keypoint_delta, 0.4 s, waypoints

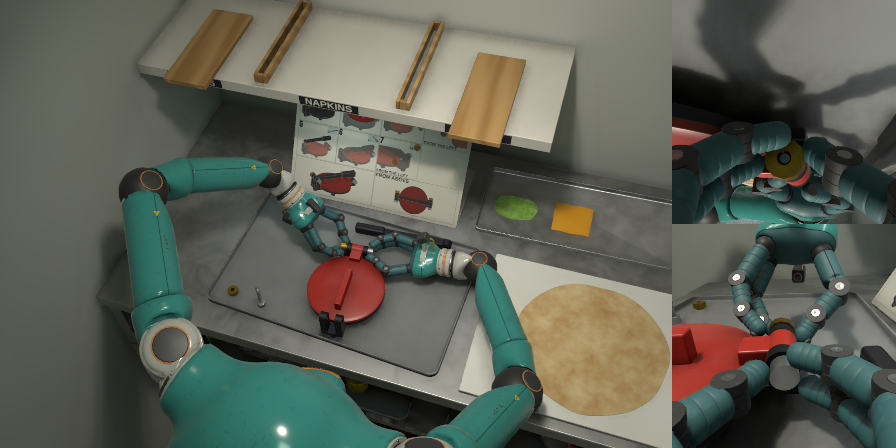R -12 1329 973, -95 10 30, 31 0 95, 13, tips 0 -17 145, 12 10 145, -12 16 146. L -90 1333 997, 62 68 -38, 50 4 87, 14, tips 0 20 145, 12 -4 141, -12 -19 146. Base. Camera 1374, -6 78 62, 100 7 0

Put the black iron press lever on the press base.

R500501500496498488504498512t500495500i500510501m500504500 L500500500507500513492499486t500504501i500482506m500497501 B500500500
